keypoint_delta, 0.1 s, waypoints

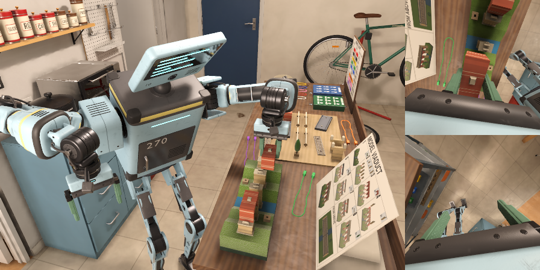R -325 572 642, 0 100 0, -84 0 -54, 110. L 211 570 885, 1 100 0, -93 1 36, 44. Base. Camera 788, -2 48 88, 100 5 0

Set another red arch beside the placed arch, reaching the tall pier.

R500501500500500499500499499 L474503456508500497488500501 B500500500
